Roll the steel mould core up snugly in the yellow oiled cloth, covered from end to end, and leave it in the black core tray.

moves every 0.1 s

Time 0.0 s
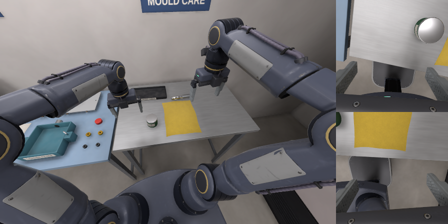C550 R536584342500600500596500529110e566535270 L449610341500600500596500528110e426537267

R500499499 L500499499
B502497498
B509488493
B518475486
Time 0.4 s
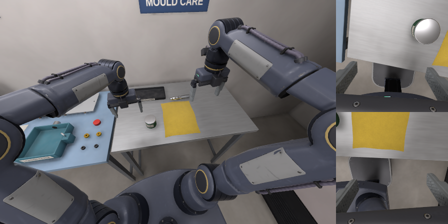C550 R537583343500600500596500529110e566535271 L449610342500600500596500528110e426537267

B525464479
B529457475
R501500499 B533453472
B533453472
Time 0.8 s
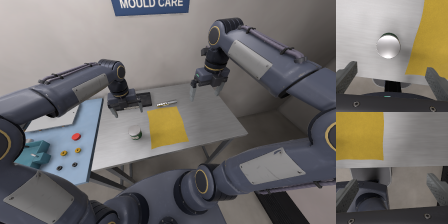C550 R536584342500600500596500529110e564535269 L449610341500600500596500528110e424537264

B531456473
L499499497 B528460476
B521470482
B514480488
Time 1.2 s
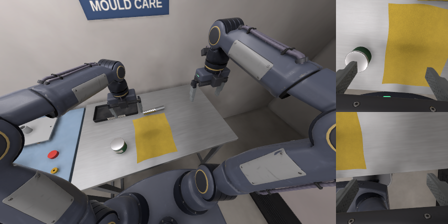C550 R536584342500600500596500529110e565535268 L449610340500600500596500528110e424536265

hold
hold
hold
hold
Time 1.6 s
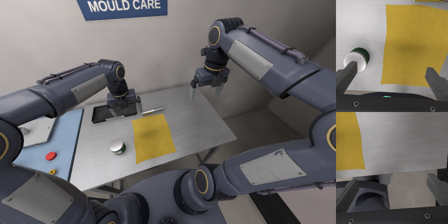C550 R536584342500600500596500529110e567535270 L449610341500600500596500528110e426536267

hold
hold
hold
hold
R500502499 L500502499
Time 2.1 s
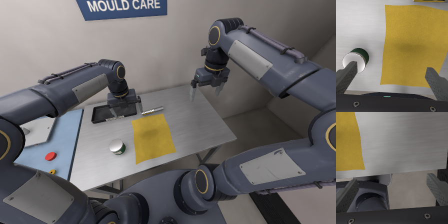C550 R536584342500600500596500529110e566535270 L449610341500600500596500528110e426537267

R500509499e500509501 L500509499e500509501
R500517499e500518501 L500517499e500518500
R499522499e500522500 L500523499e500522501
R500524499e500521500 L500524499e500522501
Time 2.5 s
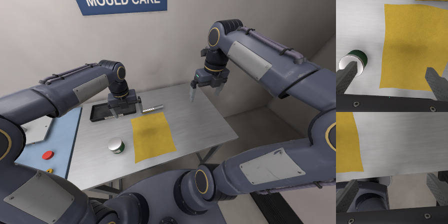C550 R536585342500600500596500529110e566535270 L449611341500600500596500528110e426537268

R500523498e500521500 L499523499e500521501
R500520498e500520500 L499520499e500520500
R499515499e500520501 L500515499e500519499
R500508499e500516502 L500508499e500516499
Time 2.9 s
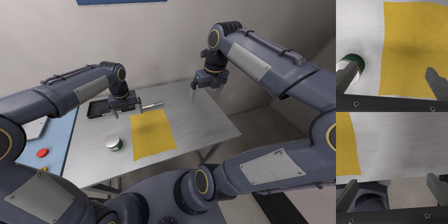C550 R536585342500600500596500529110e566535270 L449611341500600500596500528110e426537268

R500502499
hold
hold
hold
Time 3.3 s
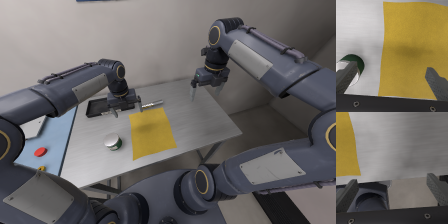C550 R536584342500600500596500529110e566535271 L449610341500600500596500528110e426537268

R493504504500495500497 L498501494500505500496
R485509510500488500500 L496502489500511500487
R477514517500482500500 L494502485500517500500
R471518521500478500500 L493503482500522500482
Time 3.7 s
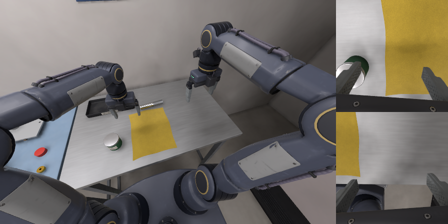C550 R531588347500600500590500543107e566535277 L447611337500600500599500514097e424536264

R467522524500474500491 L492504479500525500500
R464523527501472500485 L491504477500527500490
R463523527501472501500 L491504476500528500500
R464523527501472501495 L491504476500527500490
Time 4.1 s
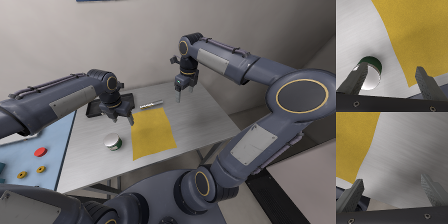C550 R516598359500600499565500576092e562538295 L444613328500600500597500474076e419535256

R465523527501471500500 L491504476500527500500
R464523527500471500495 L491504477500528500490
R464523527500472500500 L491504477500528500500
R464523527501472501494e479524541 L491504476500528500490
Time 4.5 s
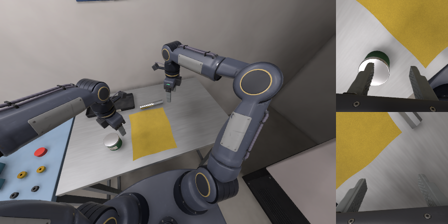C550 R500608371501600499528501596082e553545314 L440615318500600500578500437056e416534247

R464523528501471501500 L491504475500528500500
R465523527501472500496 L492504477499527500492
R467521525501474500500 L492504479499525500500
R471519523500477500500 L493503481500523500496
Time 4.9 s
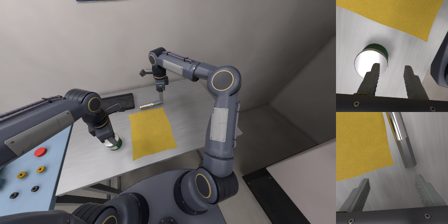C550 R485618383500600499486501599072e542557329 L436617309500600500546500411038e414535237

R478514517500482500500 L495502485500518500500
R485510511501487501500 L496502489500512500500
R492505506501493501500 L498501493500506500500
R498501502501498500497
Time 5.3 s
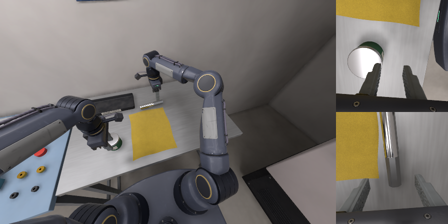C550 R478623389500600499465501594072e535564335 L434618304500600500528500404034e414535232

hold
L501499500
hold
R501499499
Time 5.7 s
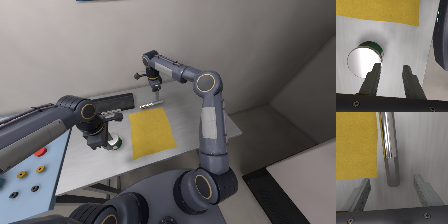C550 R478623389500600500465500594069e534564335 L434618304500600500528500404034e414535232

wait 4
R501498498 L501499498
hold
hold
hold
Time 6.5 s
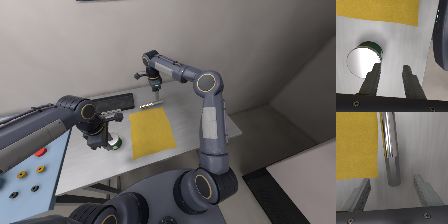C550 R478623389500600500465500594069e535563335 L434618304500600500528500404034e414535232

R493508497
R486517495500499500493
R481525494
R482529495500499501487
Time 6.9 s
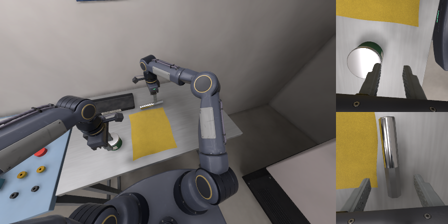C550 R473629388501600500465500594069e532566336 L434618304500600500528500404034e414535232

R488528496500499501500
R496523498500499500488
R500518499500500500500
R501514499
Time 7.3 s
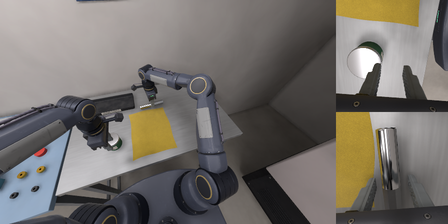C550 R470640387500600500464500593050e530569338 L434618304500600500528500404034e414535232

R501507499
R500502499
hold
R500499499500500500466
hold
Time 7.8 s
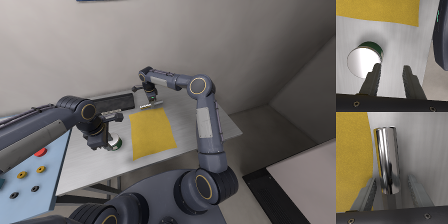C550 R470642387500600500464500593050e530570339 L434618304500600500528500404034e414535232

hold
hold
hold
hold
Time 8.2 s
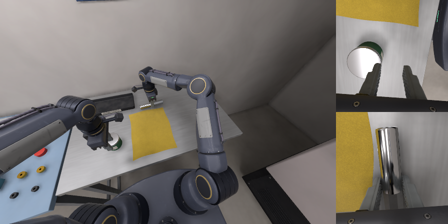C550 R470642387500600499464501593032e530570339 L434618304500600500528500404034e414535232

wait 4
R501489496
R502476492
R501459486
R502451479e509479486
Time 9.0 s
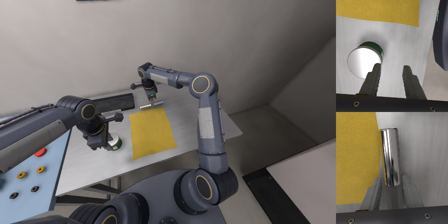C550 R470633383500600500464500593032e532565336 L434618304500600500528500404034e414535231

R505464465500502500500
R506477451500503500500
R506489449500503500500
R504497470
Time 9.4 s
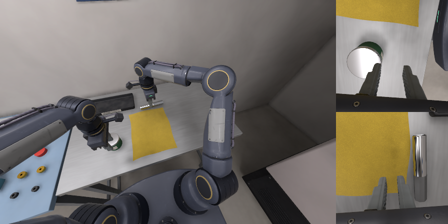C550 R472622366500600501467499594016e539554326 L434618304500600500528500404034e414535232

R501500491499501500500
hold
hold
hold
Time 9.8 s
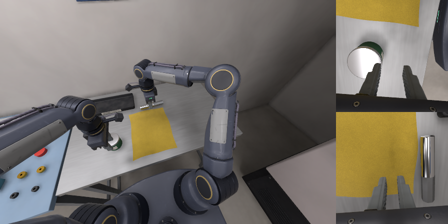C550 R472622364500600500468500595016e540553326 L434618304500600500528500404034e414535232

R500502507500499500540
R500505518500499500540
R499508528500499500540
R499510535500498500540
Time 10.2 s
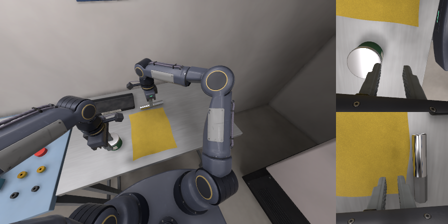C550 R471624371500600500467500594025e537557329 L434618304500600500528500404034e414535232

R498514539500497500539
R499519538501497500520
R499523523
R500524507501500500496
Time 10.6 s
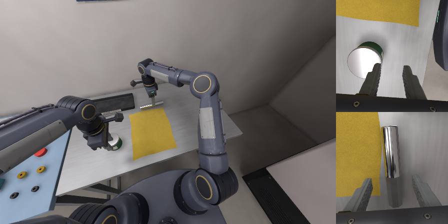C550 R471632385500600500463500593064e532566336 L434618304500600500528500404034e414535232

R501522500
R501518499500500500496
R500514499
R500511499
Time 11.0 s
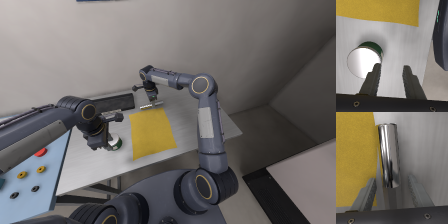C550 R471641386500600500463500593051e531568338 L434618304500600500528500404034e414535232

R500506499
hold
hold
R501499499501500500465
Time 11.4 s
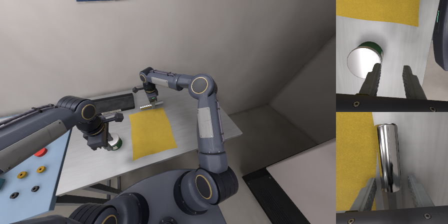C550 R471643386500600500463500593051e531569338 L434618304500600500528500404034e414535232

hold
R501499499500500500500
hold
R500499499
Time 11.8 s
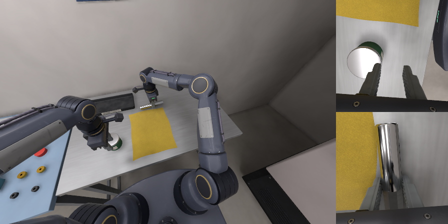C550 R471642386500600500463500593032e532569338 L434618304500600500528500404034e414535232

hold
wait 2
R500489496
R501478492
R501465484
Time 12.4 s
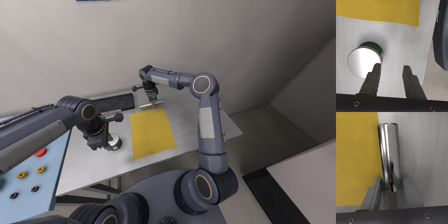C550 R471637383500600500463500593032e532567337 L434618304500600500528500404034e414535231

R502458476500501501500e511480486
R503463462500502500500
R505477450500503500500
R504489443500504500500
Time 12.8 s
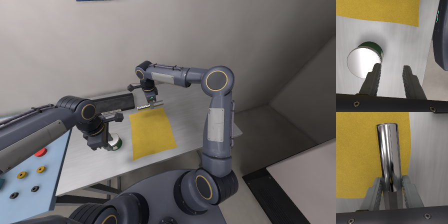C550 R472626366500600501467500594032e538556328 L434618304500600500528500404034e414535232

R505496442500504500500
R505501441499504500500
R506504444499504500500
R505508449
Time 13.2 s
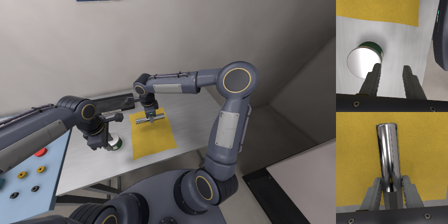C550 R474628342501600500472500596032e544547318 L434618304500600500528500404034e414535232

R504510455500501501500
R503509467
R502506478500500500500
R501503488
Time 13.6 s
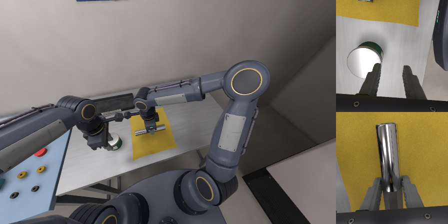C550 R475633329500600500473500596032e546544313 L434618304500600500528500404034e414535232

hold
hold
hold
R500506498e499504507 L507504497
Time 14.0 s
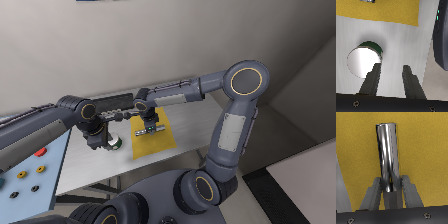C550 R475633329500600500473500596032e545544313 L435618304500600500528500404034e414535232

R500514497500499500500e497506510 L514509495500500500497
R501515498500498500500e496505508 L521512494500499500500
R500512498e496504505 L524514493
R500508498e497503504 L521512493
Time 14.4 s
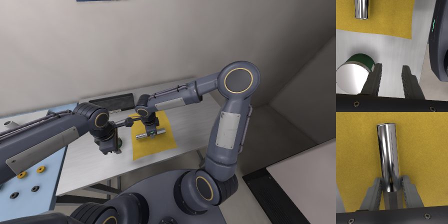C550 R475641328501600500471500596032e544546317 L443624301500600500529500404031e414535235

R501508499500500501516e498502503 L515509495
L508504497
L503501498
hold
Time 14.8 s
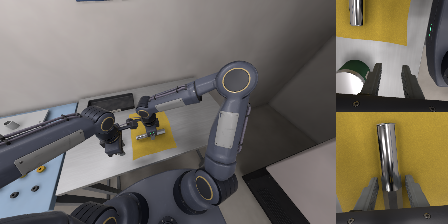C550 R475642328500600500471500596048e543546318 L446626301500600500529500404031e415535236

hold
R500500499
hold
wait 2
R504488500 L507502501
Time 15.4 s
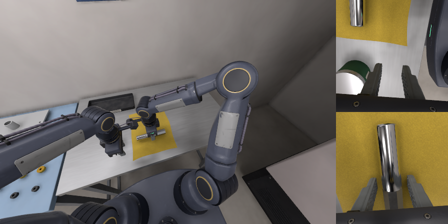C550 R475642328500600500471500596048e543547318 L446626301500600500529500404031e415535236

R508477500500500500497 L514506503500500500497
R517476494 L521509504
R524480485 L525512505
R528489478500500499493 L524513505
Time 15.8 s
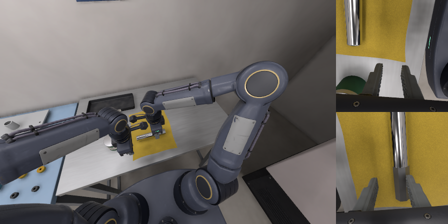C550 R483633324500600500471499596038e551542309 L455630303500600500529500404028e417534245

R528497476500500499486 L521513504
R528502475 L519515504
R527506476500500500496 L517517505
R517513485 L511515503
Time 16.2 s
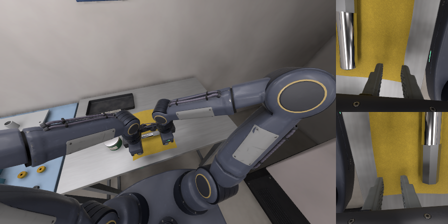C550 R494635315500600501471499596027e559538296 L463637305500600500529500404028e420534255

R507519493 L505514501500500500497
R501519498 L501512500
R500516500 L500510499
R500509499 L500505499
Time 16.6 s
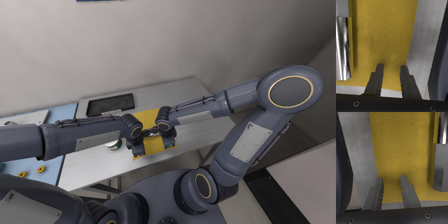C550 R495642314500600500471500596027e558539299 L464642305500600499529499404025e422535260

hold
R500499499
hold
hold
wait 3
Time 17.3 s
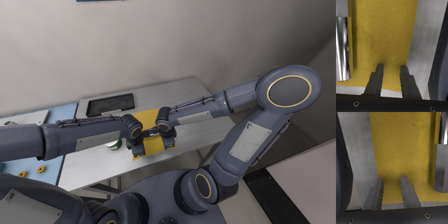C550 R495642314500600500471500596027e558539300 L464642305500600499529499404025e422535260

R500501499 L500501498501500500500
R500502499499499500500 L500502498
R500502499 L500502498
R500502499 L500502499
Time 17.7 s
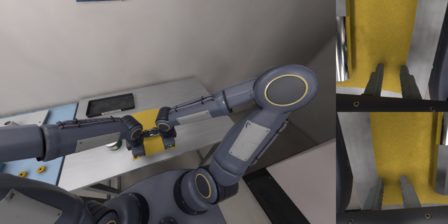C550 R495643314500600499470501595027e557539301 L464643305500600500529500404025e422535260

R500502499 L500502499
L500502499
R500501499
R500500499
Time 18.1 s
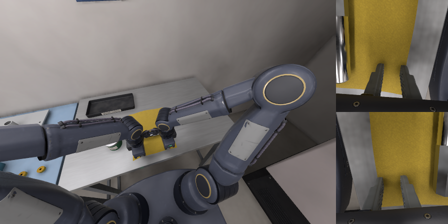C550 R495644314500600499470501595027e557539302 L464644305500600500529500404025e422535261

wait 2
R500500499
R500501499 L500501499
R500502499 L500502499
R500502499 L500502499
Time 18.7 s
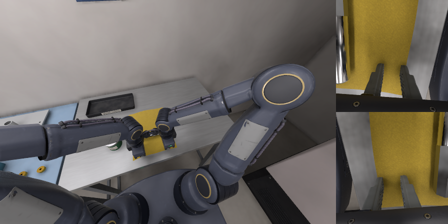C550 R495644314500600500470500595027e557540302 L464644305500600500529500404025e422535261

R501502499500500500497 L500502499
hold
hold
R500502499500500500509
hold
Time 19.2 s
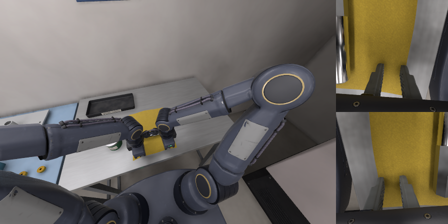C550 R495645314500600500470500595024e557540302 L464645305500600500529500404025e422535262

hold
R501502499
hold
hold
R501502500500501500493 L500502500500499500493
